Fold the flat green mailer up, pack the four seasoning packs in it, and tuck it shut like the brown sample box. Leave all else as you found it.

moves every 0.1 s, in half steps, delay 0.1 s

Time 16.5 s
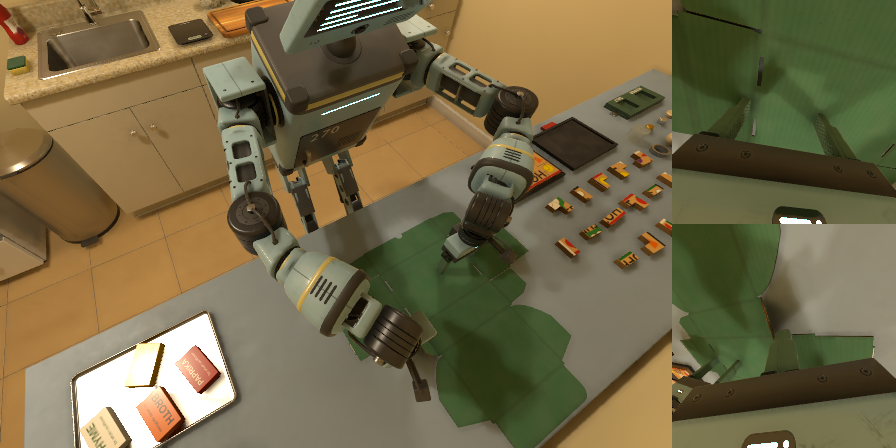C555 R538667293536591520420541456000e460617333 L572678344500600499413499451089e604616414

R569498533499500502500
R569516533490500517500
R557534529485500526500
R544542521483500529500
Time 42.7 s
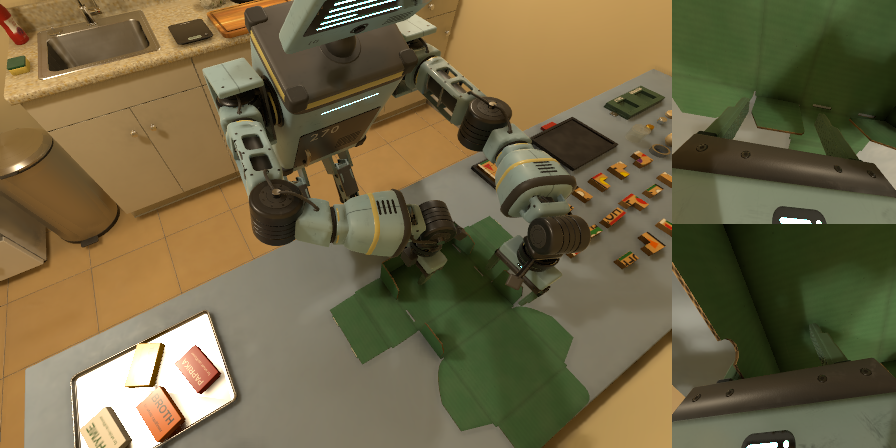C555 R544678340499600503549503413069e469612335 L595670324500600499451501587092e583614400

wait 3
L505506496
L506506494
hold
hold
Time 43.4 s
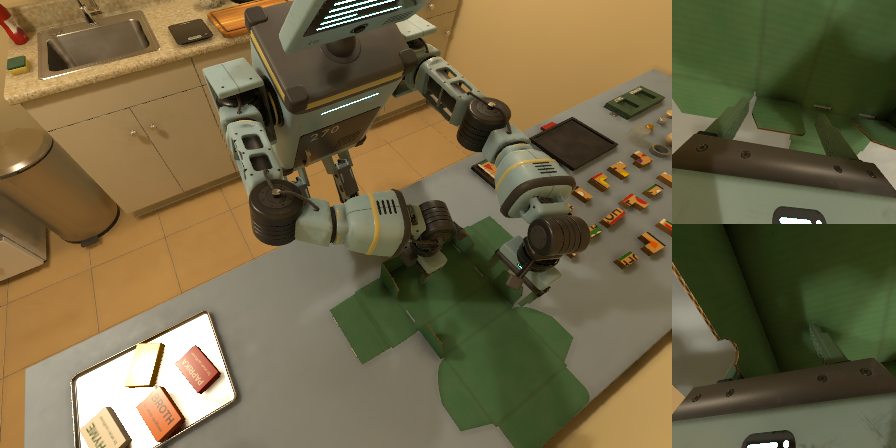C555 R544678340499600503549503413069e469612335 L595671324500600499451501587092e582614400

hold
L501504505502498501500
L498502515502494501500e550490526
L497494517
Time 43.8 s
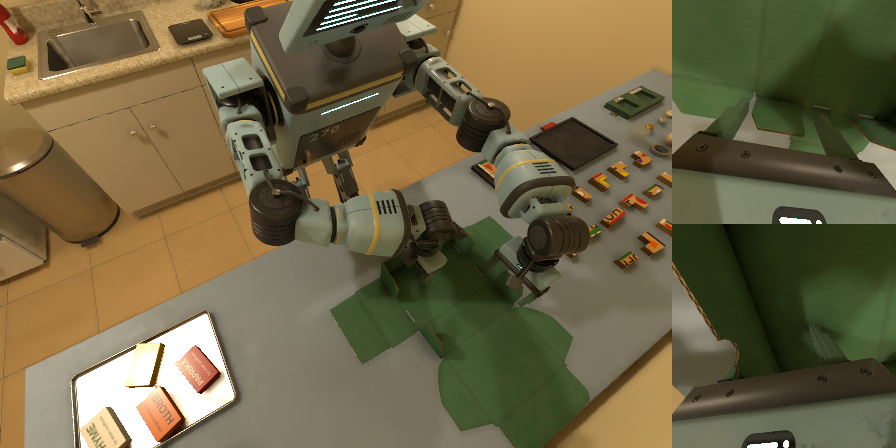C555 R544678340499600503549503413069e469612335 L595671325500600500450500587092e584614401

L494484515
L487478518
L483474525
L480478530
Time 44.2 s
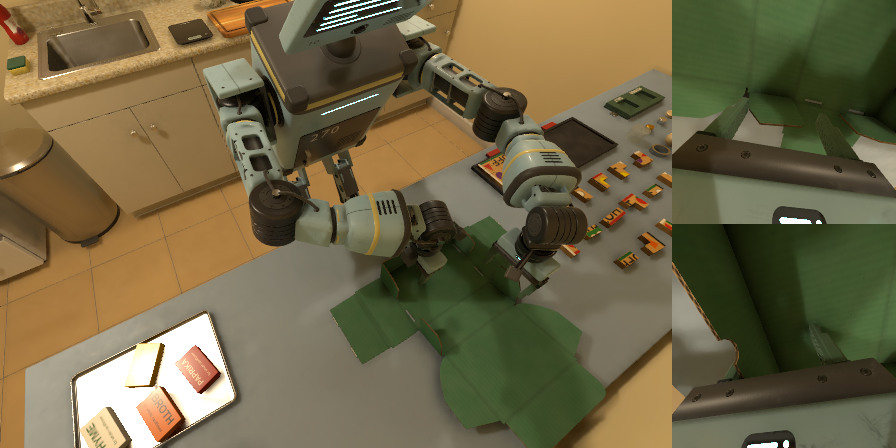C555 R544678340499600503549503413069e469612335 L594667328501600499448501586094e593611406

L480486530
L486494520
hold
hold
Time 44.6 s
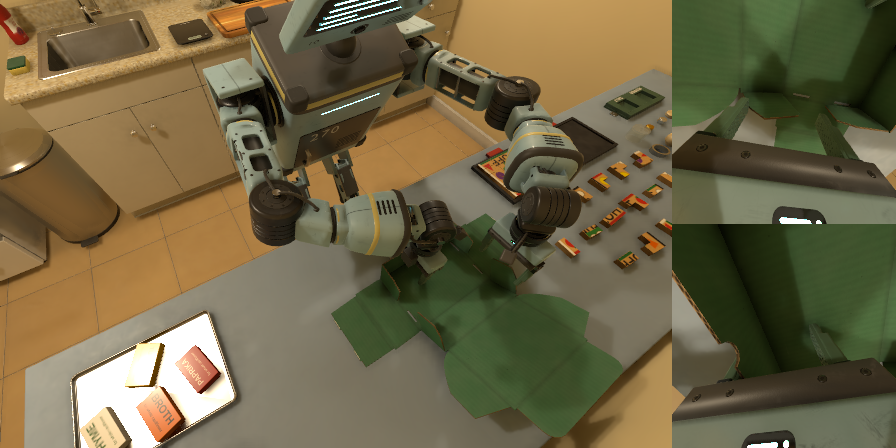C555 R544678340499600503550503413069e469612335 L591661334501600498449502586094e600608411

hold
L489504519507498504500
L479498536510494506496
L474500545512494507500
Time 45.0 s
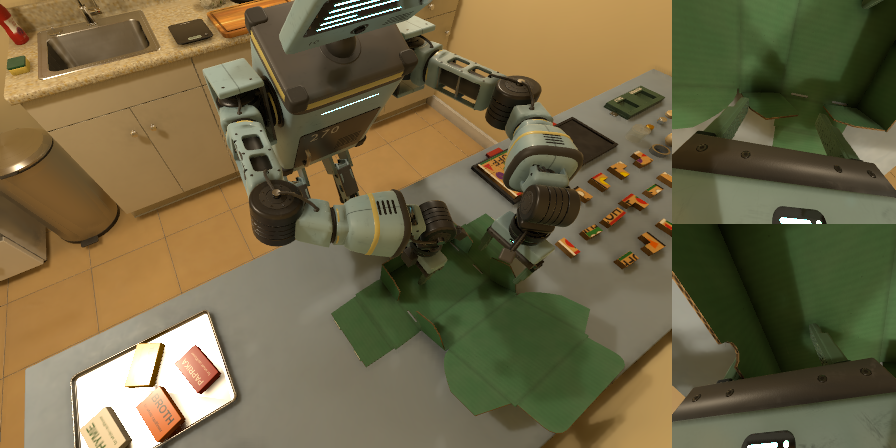C555 R544678340499600503550503413069e469612335 L590661335501600499448502585094e601607412

L471506546512498507489e522498522
L471518546512500507500e520500518
L474526541
L478528534
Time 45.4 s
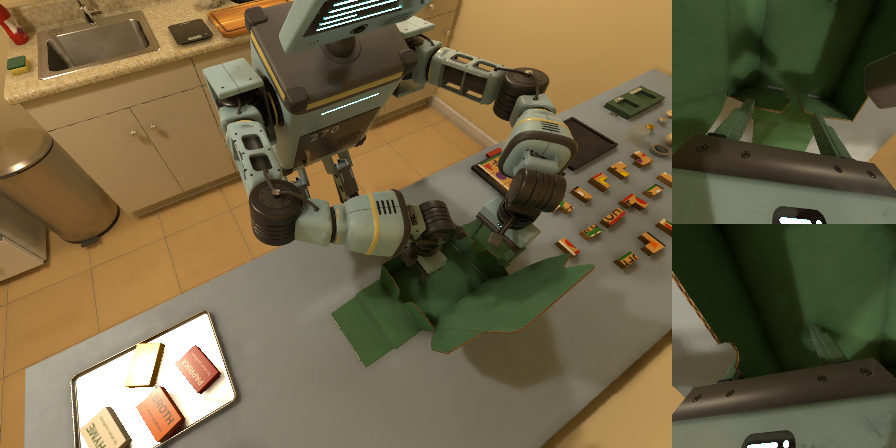C555 R544678340499600503550503413069e469612335 L584659345498600503446497584080e606606417

L484528528503500502481
L493526512
L501528503502500501500
L502528497
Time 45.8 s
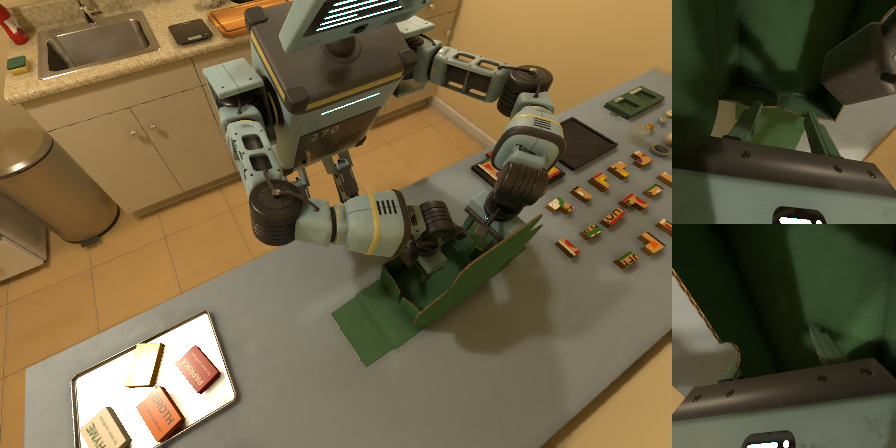C555 R544678340499600503550503413068e469612335 L581661350498600503445496584060e610607420

hold
hold
R495490497503500502516
R492450493502498501500
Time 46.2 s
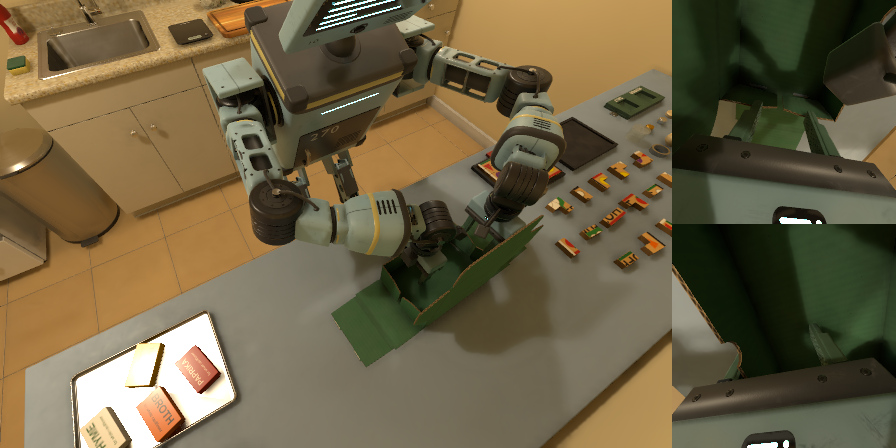C555 R544678340499600503550503413069e469612335 L581661350497600502445497584059e610607420

R494410490500498500500e483450497 L503526499503500499500
R491398488498500499500e487440499
R476418477497512498500
R461444468498526499487
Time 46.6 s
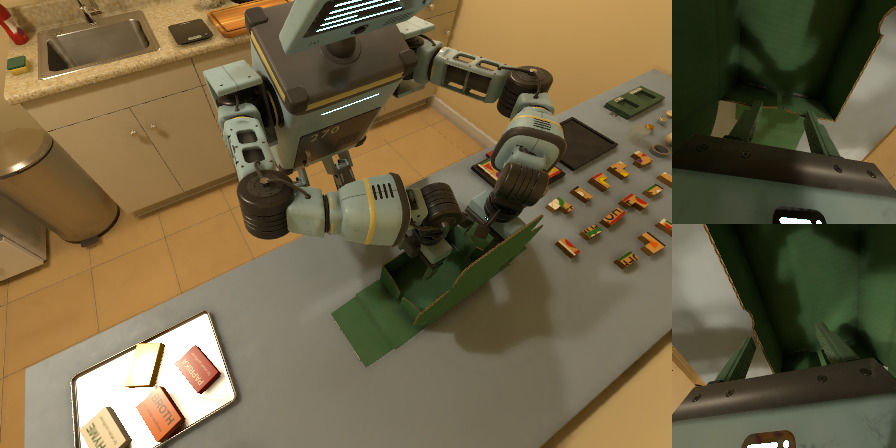C555 R542662338500600501550501414085e466603335 L581661350498600503445496584059e610607420

R453470466500534500500
R452492468500536500476
R454502467500538500500
R453504466502538501484e456496493
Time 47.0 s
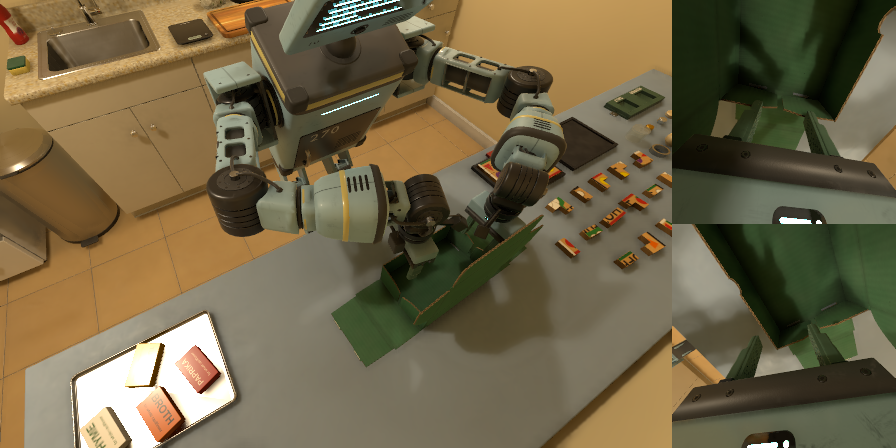C555 R533654332501600500529500404058e455599332 L581661350498600503445496584059e610607420

R454504467501536503500e456492496
R454502467499536502485
R453506466502538501500
R455506465502538501487
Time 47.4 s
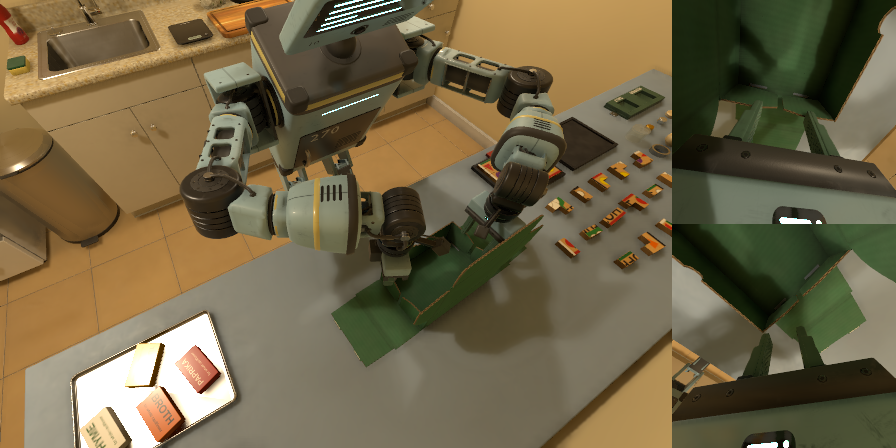C555 R522654325500600500501500400028e445598331 L581661350498600503445496584059e610607420

R458512464500538500500
R462514462500538500497
R464518458500536500500
R467522458500536500488e477502500
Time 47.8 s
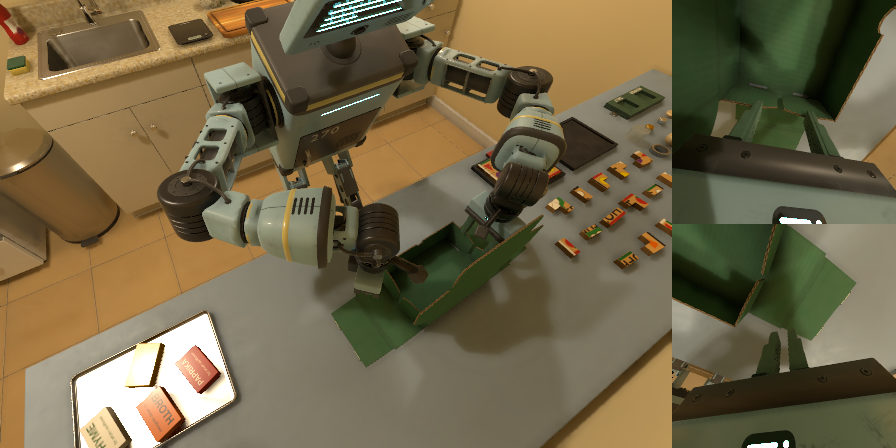C555 R512656317501600500472500404012e436600331 L581661350498600503445496584059e610607420

R470528455502536501500
R473532454502538501500
R473536454499538502500
R474534453499536502500
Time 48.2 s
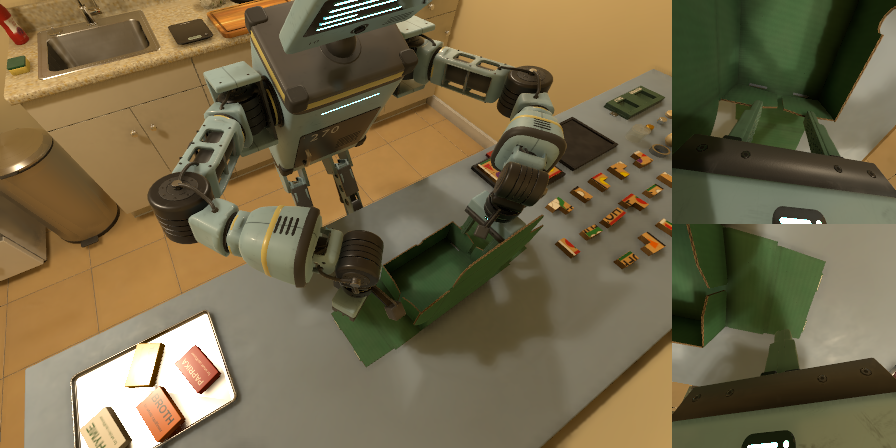C555 R505661308500600501446501416000e432602331 L581661350498600503445496584059e610607420

R476534454500538500500
R478536455500536500500
R478548457500532500500
R483560465500528500500
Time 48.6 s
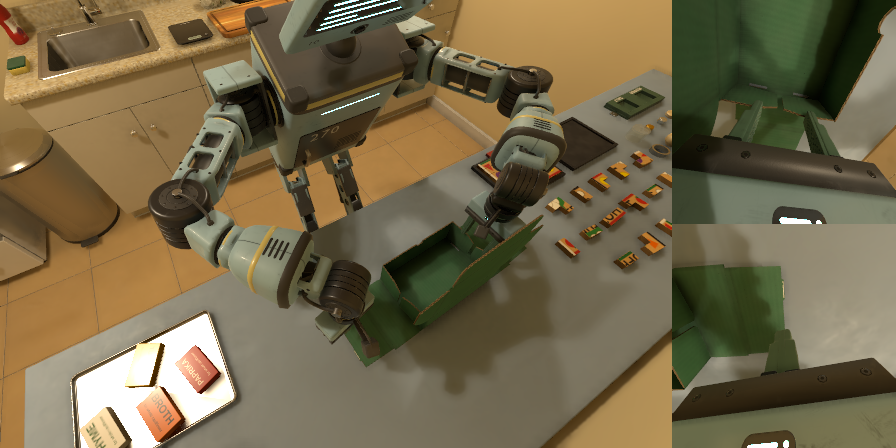C555 R500668298500600500425500434000e430606330 L581661350498600503445496584059e610607420

R491556479500516500500e503520499
R500542493
R501524498
hold
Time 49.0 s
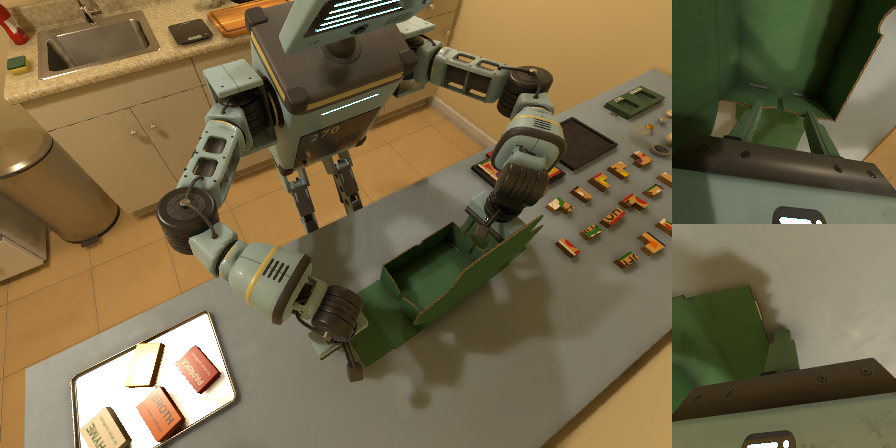C555 R497679294500600501417501445000e431610330 L581661350498600503445496584059e610607420

hold
R510510503
R517508510
R527506518
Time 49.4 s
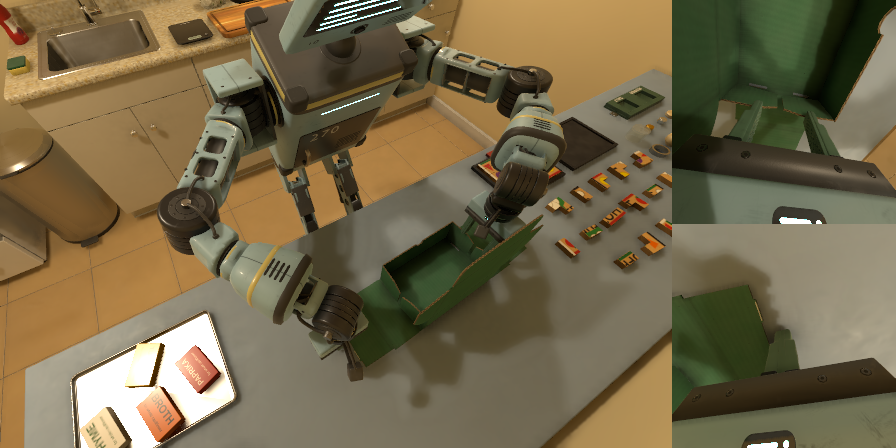C555 R497679294500600500416500445000e431611330 L581661350498600503445496584059e610607420

R528506519
R521504512
hold
R512504507501498498500
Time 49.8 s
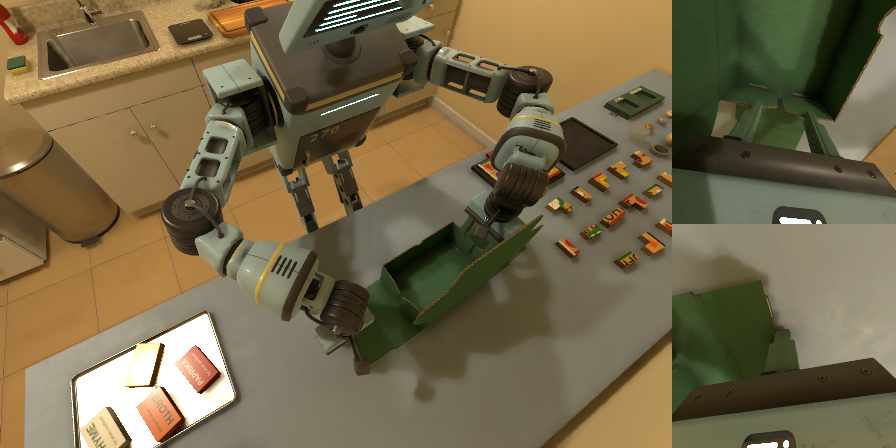C555 R500679296499600500416499445000e433611330 L581661350498600503445496584059e610607420

hold
hold
R510498506
R511490504
R511480504
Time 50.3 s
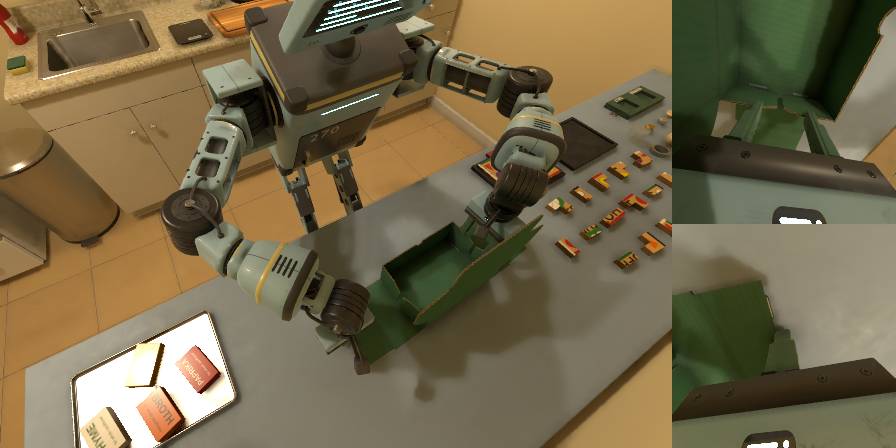C555 R500679296499600499416499445000e433610330 L581661350498600503445496584059e610607420

R515474506503500495500
R520470509508500486500
R525470512515498478500
R528474516519498472500e481504501
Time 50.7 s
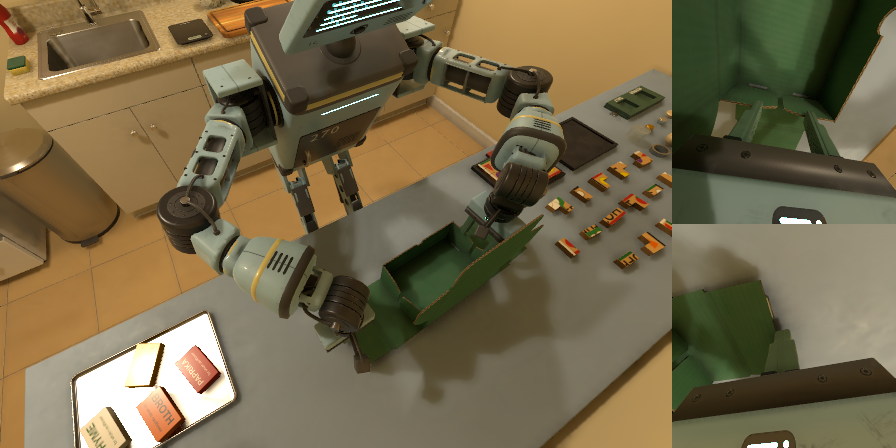C555 R501674297503600501416503446000e431609330 L581661350498600503445496584059e610607420

R528482516521498468500e476510502
R529488514522498466500e475518504 L502528501
R526492515522498466500e477522503
R535500520521500468500
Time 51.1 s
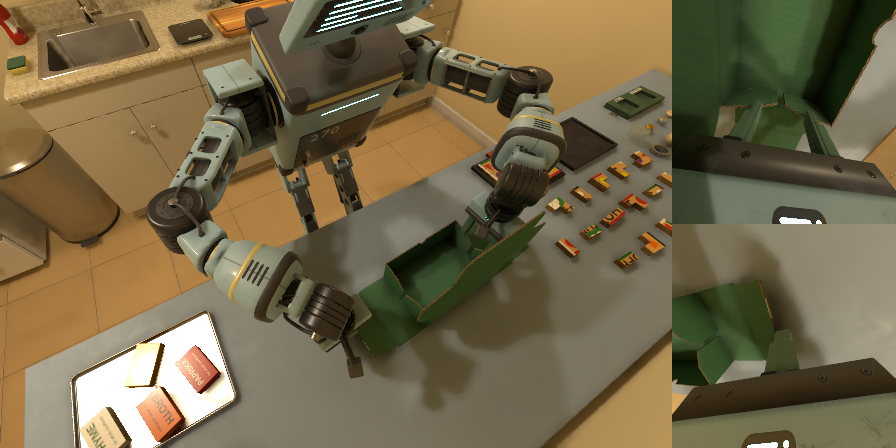C555 R505669299523596515420528447000e426611331 L581661350498600503445496584059e610607420

R541510526519500472500
R542512524515498478500
R536510521510498487500 L502526501
R531492518504500493500
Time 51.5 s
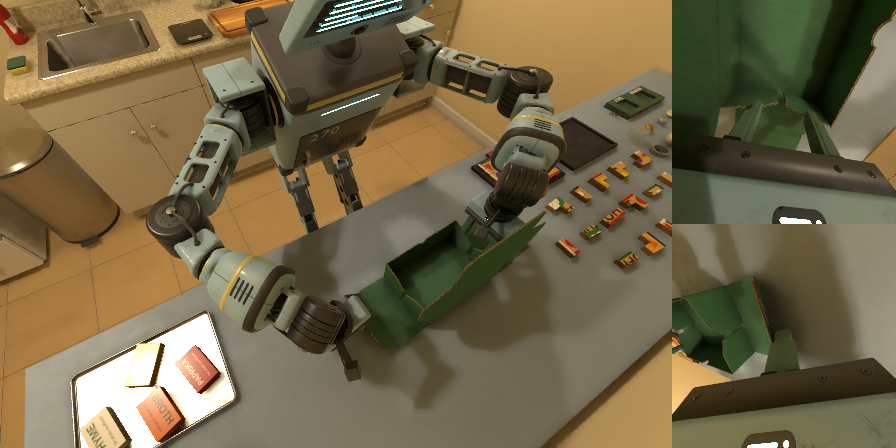C555 R511670303542587528428550452000e425616331 L581662350498600503445496584059e610607420

R531470518
R541456526
R544452528499498502500
R549456528494500506500e530466496
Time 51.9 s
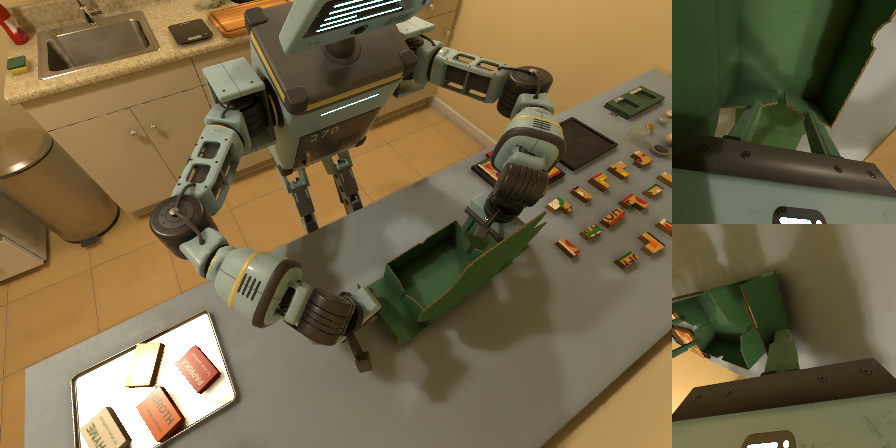C555 R517665307544585529429553453000e427615331 L581662350498600503445497584060e610607420

R549466528489502507512
R548478525479502509500
R544492521472504509530
R543500518467506509500
